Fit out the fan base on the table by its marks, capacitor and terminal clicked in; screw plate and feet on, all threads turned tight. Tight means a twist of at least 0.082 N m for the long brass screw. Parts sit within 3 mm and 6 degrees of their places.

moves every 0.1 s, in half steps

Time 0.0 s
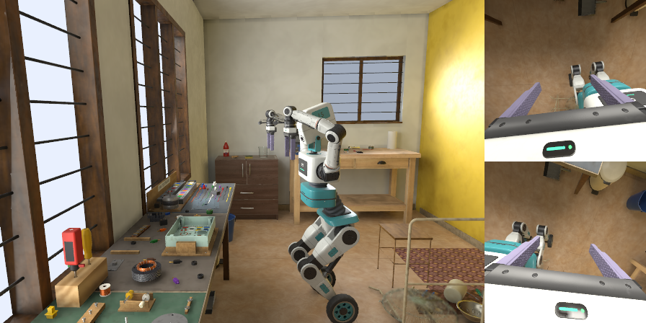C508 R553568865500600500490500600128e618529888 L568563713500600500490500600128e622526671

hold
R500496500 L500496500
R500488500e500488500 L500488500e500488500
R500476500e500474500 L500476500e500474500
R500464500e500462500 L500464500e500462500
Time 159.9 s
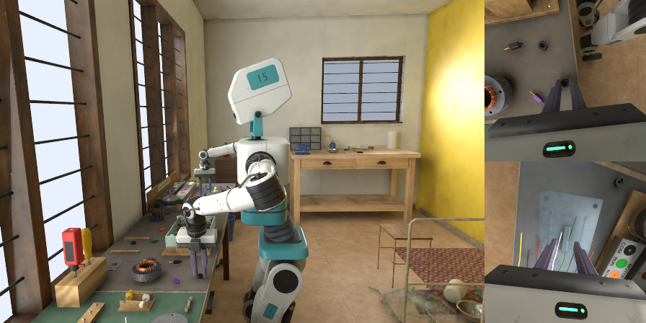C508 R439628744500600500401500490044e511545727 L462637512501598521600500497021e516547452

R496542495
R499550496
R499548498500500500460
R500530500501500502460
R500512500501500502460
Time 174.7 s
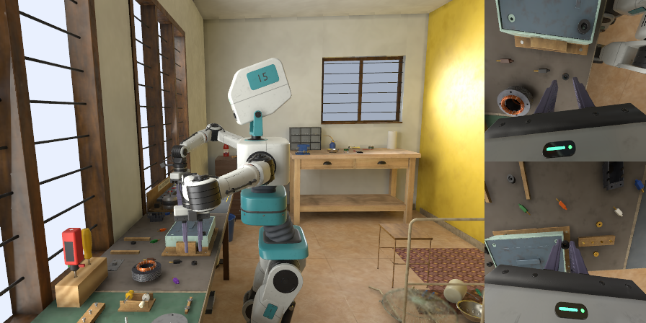C508 R425608624500600500525500597019e460522688 L452625537500600500597500523040e474551465

R505498461498508501500
R502506479
R500510492
R499508498
R501506502
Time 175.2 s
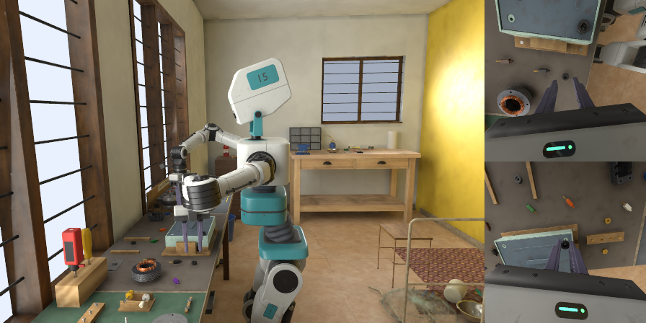C508 R426609619500600500529500596019e458523684 L452625537500600500597500523040e474551465

hold
hold
hold
R500504500 L500508500
R502512501 L501516502
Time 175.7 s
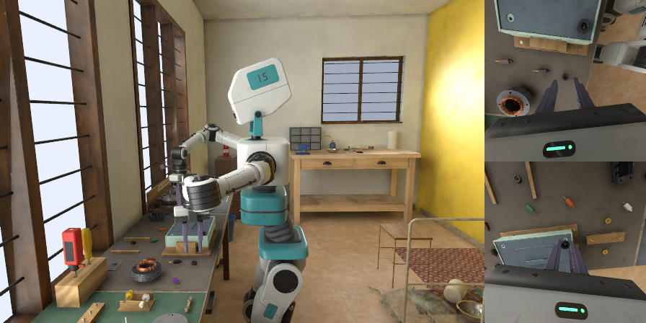C508 R426610619500600500529501596019e458523685 L452627537500600500597500523040e474552465

R504524501 L501530502
R505534503501500498500 L501542502
R502536501e494512494 L501546502e497512505
R500534500500500500500e494508495 L500544500500500500461e495510504
R500524500 L500528500
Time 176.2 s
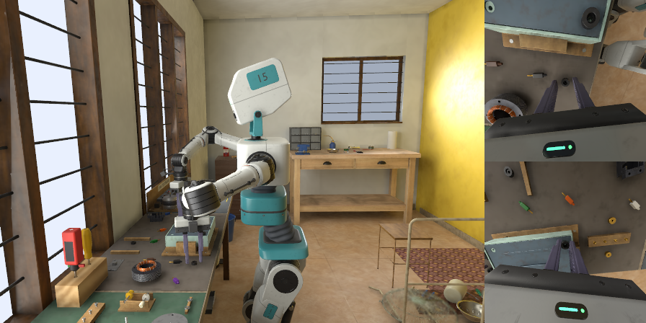C508 R427618619501600500529500596019e456526684 L453637537500600500597500523040e472555467

R500516500 L500512500
R500510500
R500506500
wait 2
R500500500500500500510
hold
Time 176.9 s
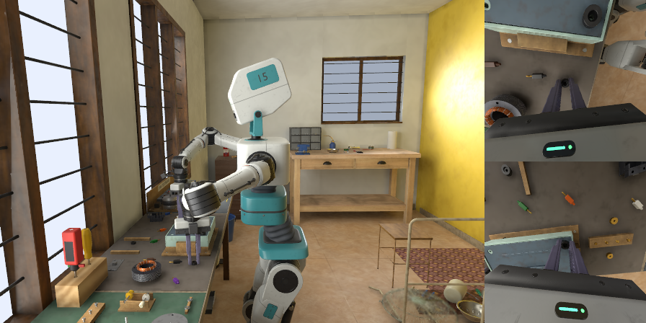C508 R427620619500600500529500596019e456527684 L452638537500600500597500523020e472556467

hold
hold
hold
hold
R500496500 L500494500
R501486502 L500484500
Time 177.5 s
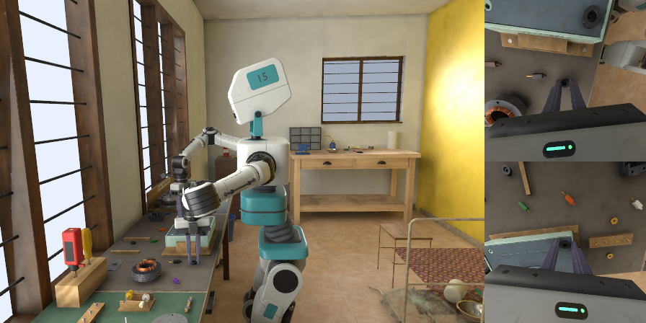C508 R427619619500600500529500596029e456527684 L452637537500600500597500523020e472555467

R502474506500504500497 L495468506500496500500
R504464513500510500500 L491452511500488500500
R508464525500520500500 L482442522500480500500
R513472536500528500500 L471442534500470500500
R515482543500534500500 L461448543499464498500
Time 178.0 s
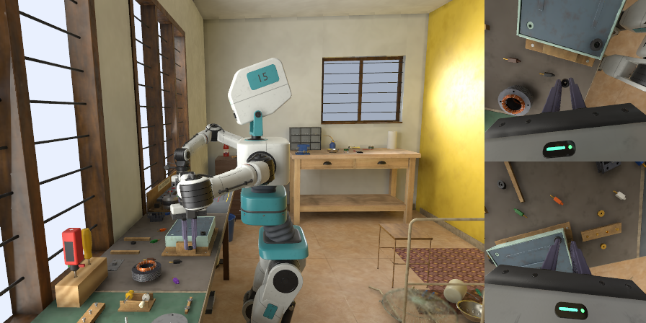C508 R429612624500600500542500591026e460523689 L448625542500600500593500537020e468551470

R515490550500536500500 L454456549500462500500
R515498550499538498500e529494535 L452462554500462500500
R516510545501538498500e526496532 L449464558500462500500e450480555
R514522540502536499500e521504527 L449466558500464500500e454478556
R511534534500536500500e516510524 L450468555501464502500
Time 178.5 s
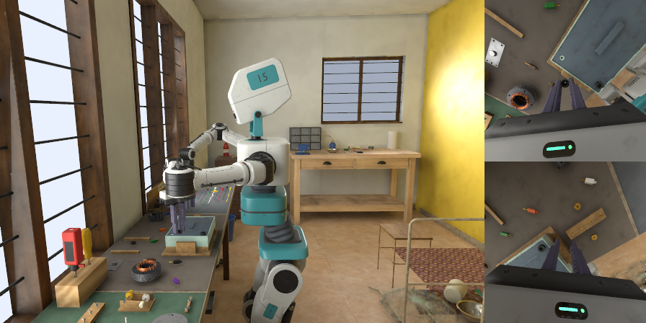C508 R433613637500600500570500571026e468522699 L435614557501600500574499567020e454547484

R509540531500536500500 L455468551501466502500
R510542526500534500500 L460470546501468502500
R507538523500528500500 L467480535501476502500
R505532515500518500500 L478492523500484500500
R503524510502510499500 L487502512500490500500
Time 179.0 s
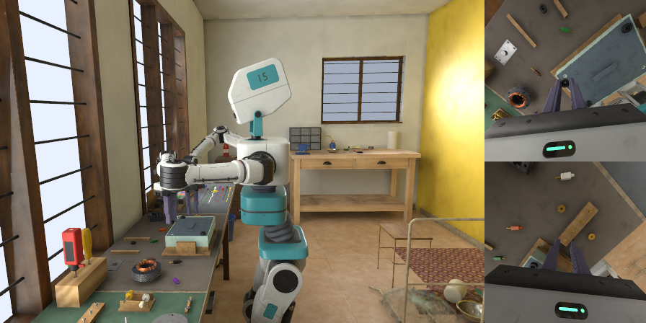C508 R435624644500600500588500548026e470527703 L425608568501600500553500585020e447544496

R501516502 L495508504
R500510500 L500508500
hold
R500502500 L500502500
hold
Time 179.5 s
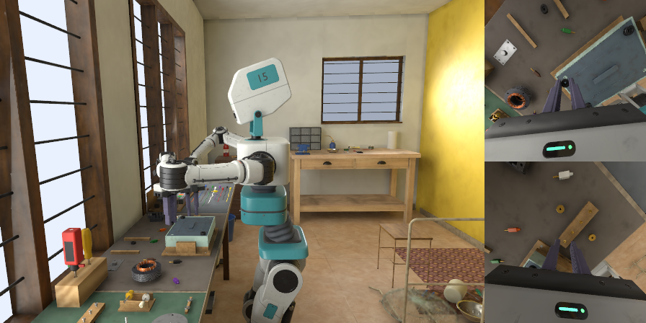C508 R435626644501600500588499547026e469528703 L425609568500600500553500585020e446544496

hold
hold
R500508500 L502506499
R501518498498500501500 L502512499
R501532498 L502524499
R501542498501500502473 L502534499
